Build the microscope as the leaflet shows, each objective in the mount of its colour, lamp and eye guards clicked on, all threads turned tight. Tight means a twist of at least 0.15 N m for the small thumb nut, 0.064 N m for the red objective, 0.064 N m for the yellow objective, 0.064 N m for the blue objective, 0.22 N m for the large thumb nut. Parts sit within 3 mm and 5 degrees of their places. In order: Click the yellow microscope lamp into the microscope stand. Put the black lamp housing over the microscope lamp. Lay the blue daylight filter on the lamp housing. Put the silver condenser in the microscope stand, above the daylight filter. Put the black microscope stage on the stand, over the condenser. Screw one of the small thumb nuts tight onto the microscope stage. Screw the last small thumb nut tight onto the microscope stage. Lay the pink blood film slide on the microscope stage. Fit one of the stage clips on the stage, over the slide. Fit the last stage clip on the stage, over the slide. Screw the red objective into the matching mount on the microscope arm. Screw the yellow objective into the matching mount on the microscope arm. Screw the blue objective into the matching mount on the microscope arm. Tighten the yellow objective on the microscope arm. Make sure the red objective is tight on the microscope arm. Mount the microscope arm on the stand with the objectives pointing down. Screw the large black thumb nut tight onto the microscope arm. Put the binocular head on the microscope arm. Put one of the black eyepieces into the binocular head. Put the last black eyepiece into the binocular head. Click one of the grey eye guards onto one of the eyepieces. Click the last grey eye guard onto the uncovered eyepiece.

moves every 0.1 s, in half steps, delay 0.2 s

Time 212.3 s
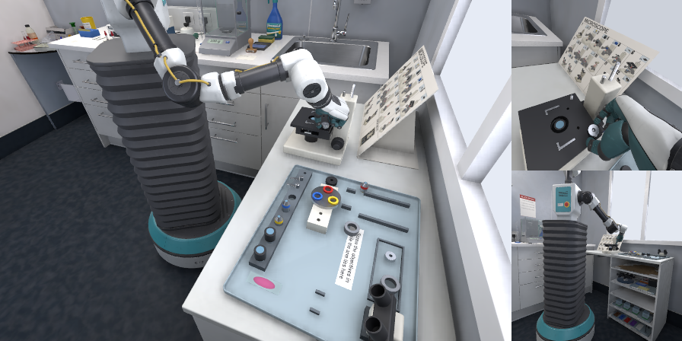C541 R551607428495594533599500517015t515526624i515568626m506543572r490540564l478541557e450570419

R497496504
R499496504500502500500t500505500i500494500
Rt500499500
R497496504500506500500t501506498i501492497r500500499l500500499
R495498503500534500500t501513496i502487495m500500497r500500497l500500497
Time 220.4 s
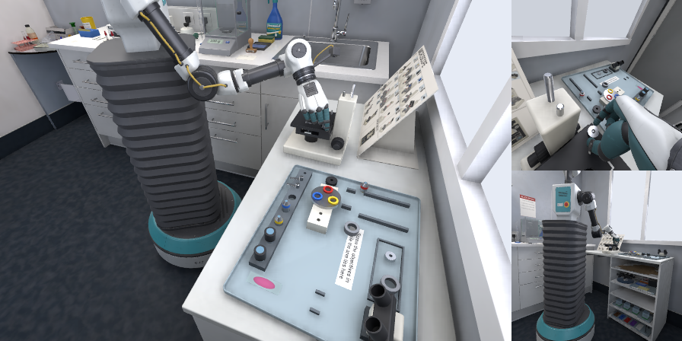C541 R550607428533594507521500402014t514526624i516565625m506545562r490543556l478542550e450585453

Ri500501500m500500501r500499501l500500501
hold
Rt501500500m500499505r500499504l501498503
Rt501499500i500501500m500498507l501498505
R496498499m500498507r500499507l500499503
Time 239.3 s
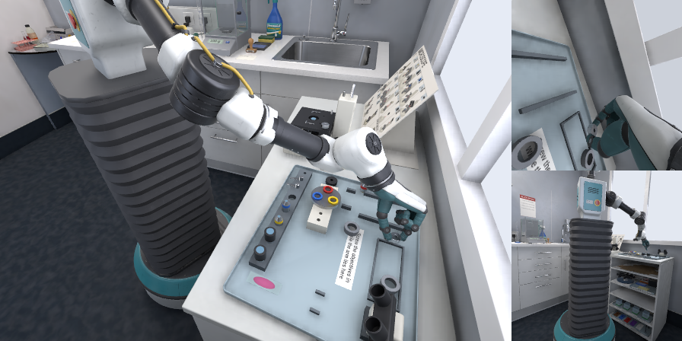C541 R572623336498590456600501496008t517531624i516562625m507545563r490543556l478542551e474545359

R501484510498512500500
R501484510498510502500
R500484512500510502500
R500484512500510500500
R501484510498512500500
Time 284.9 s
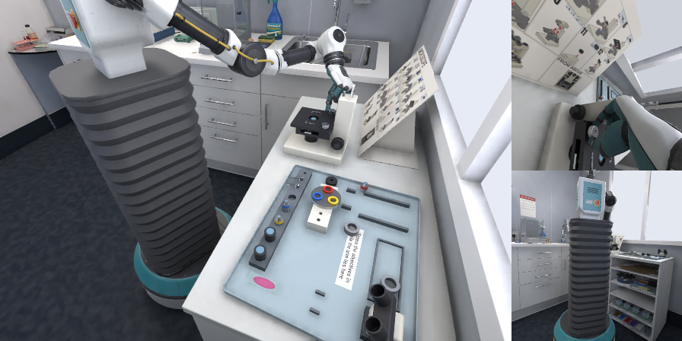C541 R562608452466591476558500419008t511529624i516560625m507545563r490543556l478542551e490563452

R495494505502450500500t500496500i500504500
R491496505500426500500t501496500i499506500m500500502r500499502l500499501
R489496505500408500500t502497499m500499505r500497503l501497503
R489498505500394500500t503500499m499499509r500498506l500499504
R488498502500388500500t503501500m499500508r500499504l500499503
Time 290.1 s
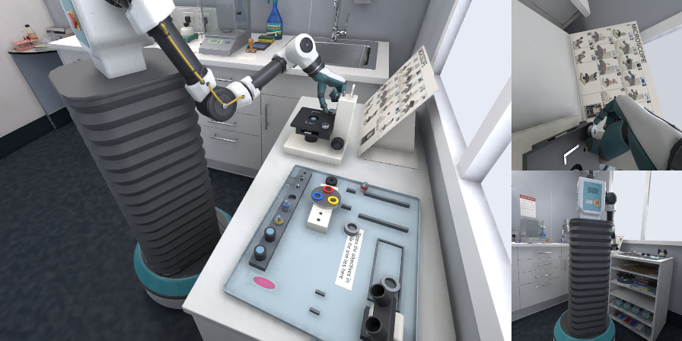C541 R561607452511591459596501526016t515525624i516568625m506543574r490540566l478539558e467586428

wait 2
Rt500504500i499496500
hold
Rt500504500i500495500
Rt500499500i501495500
Ri501495500
Rt500504499i500497499
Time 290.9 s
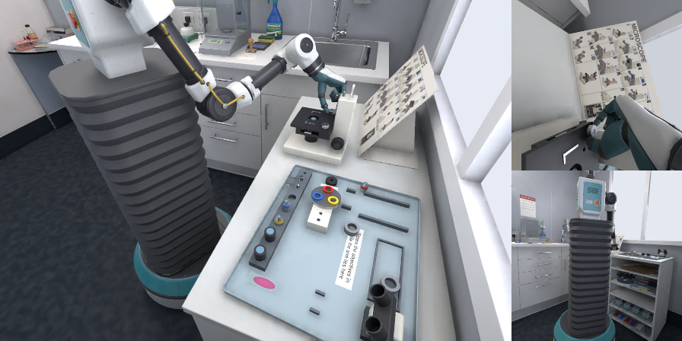C541 R561607452511591459596501526011t515528624i515564625m507543574r490540566l479539559e467586428

R498498500t501513497i501489496m500500498r500500498l500500499
Rt502521494i503481493m500500497r500500497l500500497
R498496500500508498500t503523493i504479492m500500497
R498496502500522498500i504479492m500500497r500500497l501500497
R499496504500534500500t502515496i502485495m500500497r500500497
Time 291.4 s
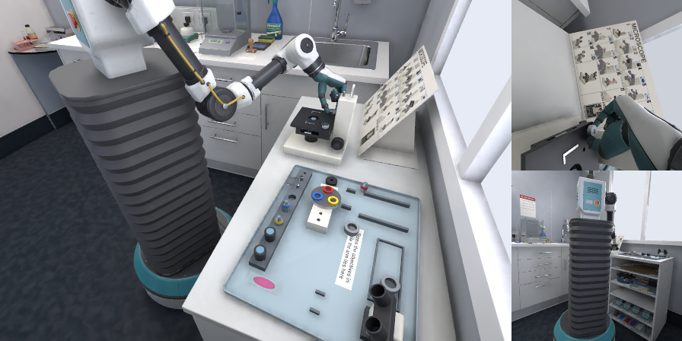C541 R562607452510591459597500525008t515529624i516561625m507544571r490540563l479539557e467586428

R499496504500540500500t502517495i501483494m500500497l501501498
R499496504500540500500t503520494i502481493m500500497r500500497l500500498
R502496500500540500500t505522493i504479492m500500497l500500498
R502494500500540500500t506522492i504480492m500500497r500501497l500500498
R500494500500540500500t506523492i503481492m500500497l500501498
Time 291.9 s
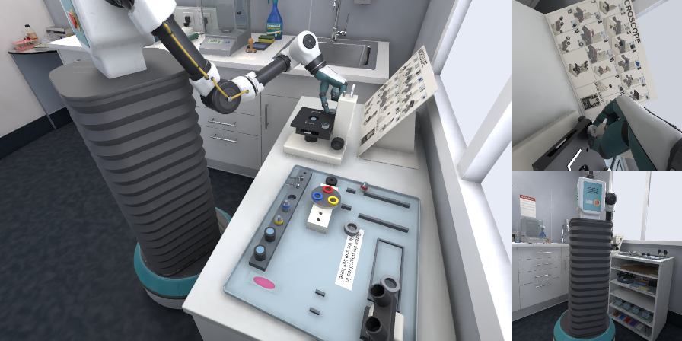C541 R562607452497591458600500492008t512529624i516560625m507544567r491540559l479540553e471583437

R500496500500538500500t506523492r499501498
R500496500500540500500
R498494498498532500500t508523492m500501499r499501499l500501499
hold
R496494499500504500500
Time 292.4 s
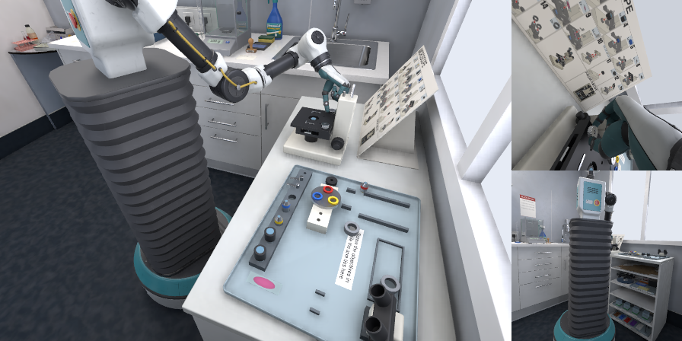C541 R562607452483591461592500460007t511529624i516559624m507544564r490541557l479541551e477577444

Rt509523492i503483493r500502499
hold
Rt507518494i502487495r500501500
Rt502506499i500495499r500499500
R498496502500494500500t499499500i499501500
R496498501500462500500t499497500i499503500r500499500
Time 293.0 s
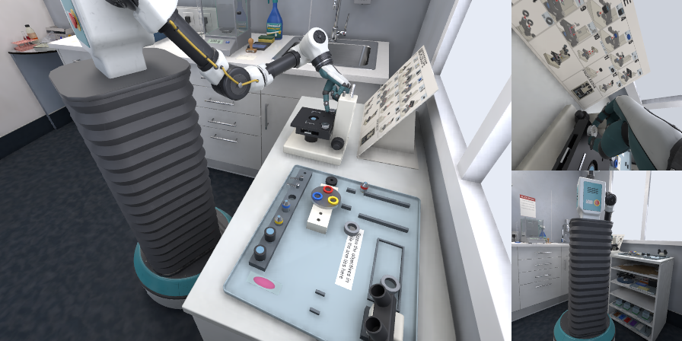C541 R562607452483591462591500459008t512530624i517560625m507545563r490543556l478541551e477577444

R492498501500426500500t500496500i500504500
R488496500500406500500
R490494501500410500500
R492496501500442500500t502499500i500502500m500499505r500500503l500500503
R496498501500476500500t502500500i499502500m500500506r500499504l500499503
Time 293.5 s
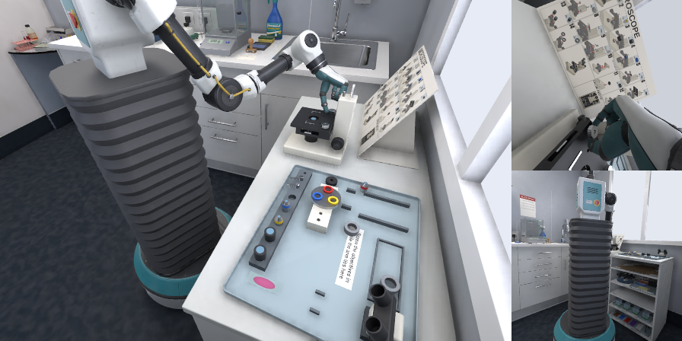C541 R561607452503591458600500509015t511525624i516564625m507545563r490542556l478541551e468585431

Rt502500500i499502500m500500506r500499503l501497504
Rt502501500i499502500m499500505r500499506l501498504
Rm499499504l500500503
Rm500499504r500500504l500500503
R498496500t501505500i500497500m500500503r500500503l500500503
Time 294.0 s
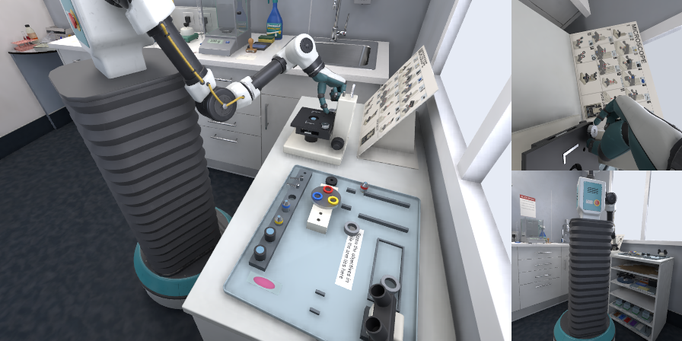C541 R561607452511591459596501527016t514525624i515568625m506544571r490540562l479539556e467586428

hold
Rt500505500i500496500
Rt500499500i500496500
Rt500499500
Ri500496501
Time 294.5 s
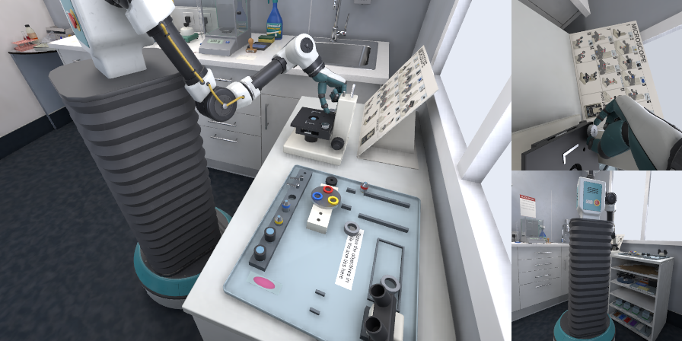C541 R561607452511591459596501527011t515528625i515565625m506543574r490540566l478539559e467586428

Ri500498500
Rt501510498i501493498m500500499r500500499l501500499
Rt502518495i503485494m500500497r500500497l501500497
Rt503524492i504480492
R498496502500502498500m500500497r500500497l501500497
R498496500500516498500t503523492i503480492m500500497r500500497l501500498
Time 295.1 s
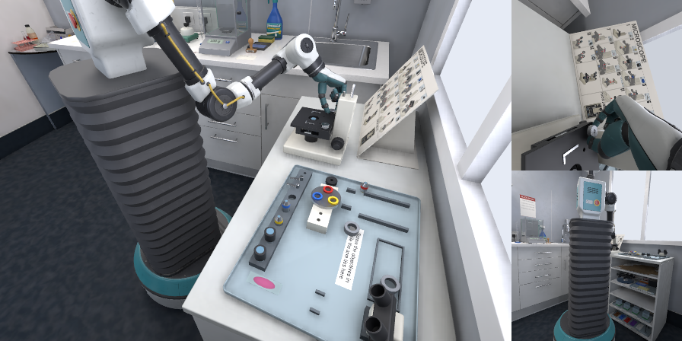C541 R562607452511591459596501527008t515529624i516561625m506544572r490540564l479539557e467586428

R500496500500530500500m500500497r500500497l500500498
R500496500500538502500m500500497r500500497l500500498
R500496500500540500500
R500496500500540500500t505523492m500500497r500501497l500501498
R500494502500540500500
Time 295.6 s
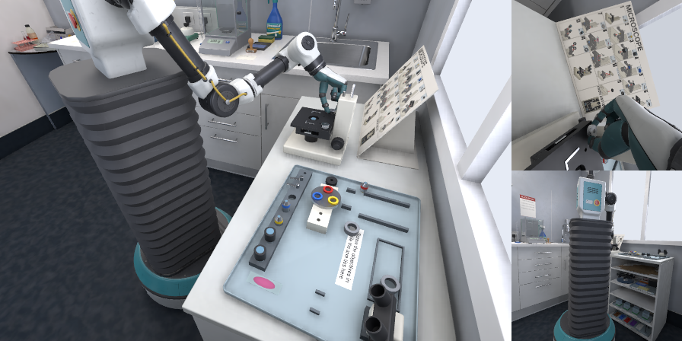C541 R562607452501591458600500503008t513530624i518561625m506544568r490540560l479539554e469584434

R500494502500540500500t507523492m500500497l500501498
R501494504500540500500t508523492m500500497r499501498
R502494502500540500500
R502494502500538500500
R500494500500524500500t509523492m500501499r500502499l500501499
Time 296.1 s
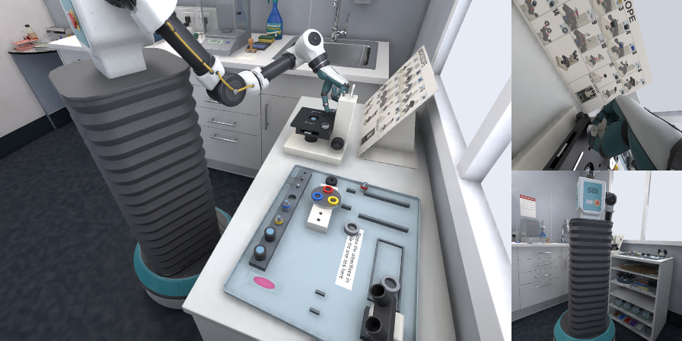C541 R562607452487591460595500468007t512530624i518560625m506544563r490541557l479540551e475579442

hold
hold
hold
Rt509524492
hold
R498494502
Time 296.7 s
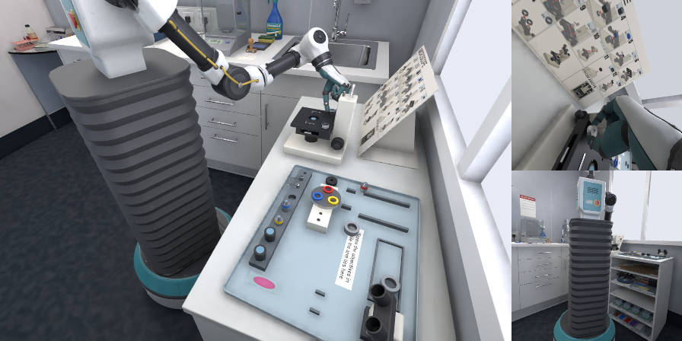C541 R562607452482591462591500459008t514530624i518560625m506545562r490543556l478541551e478577444

Rt510524491
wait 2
Rt505512497i500490497
R498494502500502500500t499500500i500499500
Rt499498500i500502500
R498492502t500496500i501504500
R496472499t501495500i500507500m500499503r500499502l500499501
R490448499498500498500i498506500m500499507r500497504l501498505
R461436489497500492500t501498500i497504500m500498507r500499505l500499504
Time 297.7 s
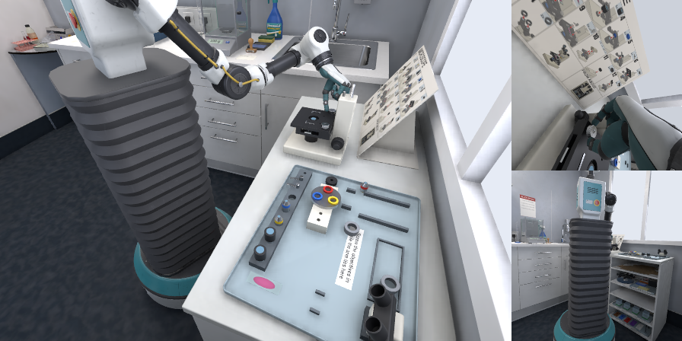C541 R562605452482591462591500458014t514525625i519565625m506544563r490543556l478541551e478577445

R429440472496502483500t501500500i497502500m500499507r500499503l500499503
R414450438495502477500m500500505r500500502l500499504
R420462404494504473500r500500502l501499504
R446474378493504475500r500500502l501500504
R477482372494502481500m500501501r500500502l501500502
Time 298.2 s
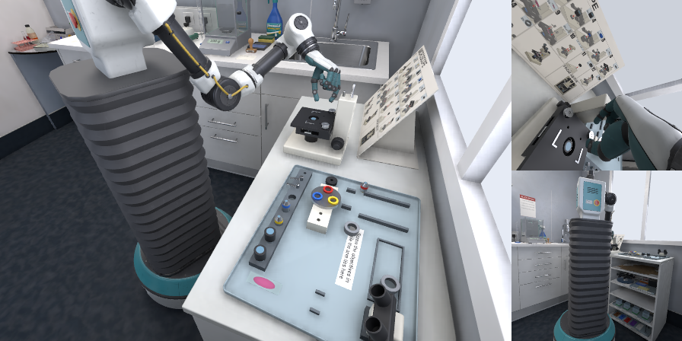C541 R548592440496591459589485457018t515524625i515569625m506543573r490541562l478539557e466586433

R513488391497500490500r500500502
R535492418m500500501r500500502
R543496453
R535498479498502500500r500499501
R521496497r500499501
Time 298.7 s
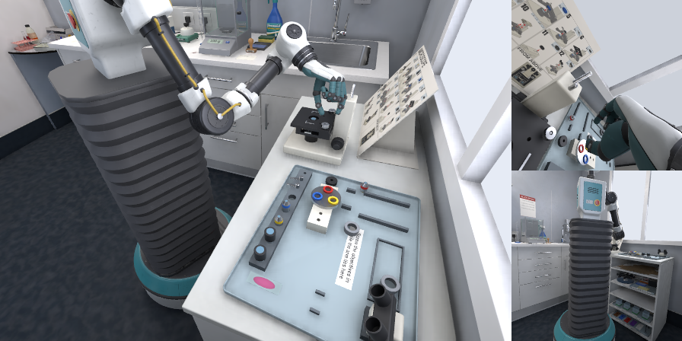C541 R551590415504591458587476457018t515524625i515569625m506543574r490541565l479539559e468583403

hold
hold
hold
hold
hold
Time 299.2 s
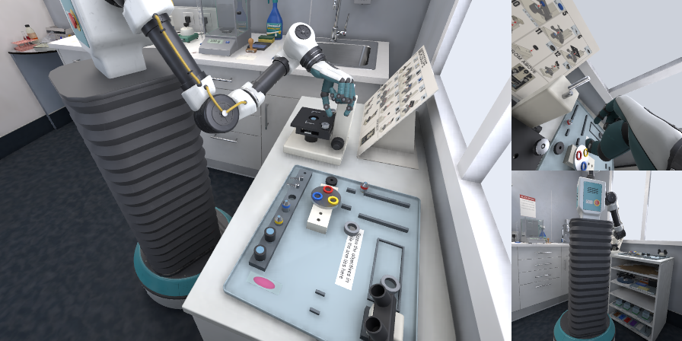C541 R554590415504590457587476456018t515524625i515569625m506543574r490540566l479539559e470582403

hold
R498498502
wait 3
Rt500499500i499502500
Rt500492502i499511502
Rt500479502i499523502
Rt500470499i500530498
Rt501473497i501524496
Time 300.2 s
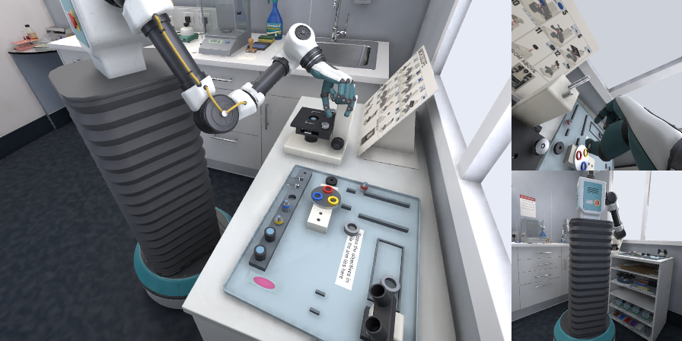C541 R554590414504590457587476456026t515519626i514576627m506543574r490540566l479539559e470583403

hold
Rt500492498
hold
hold
B500502495
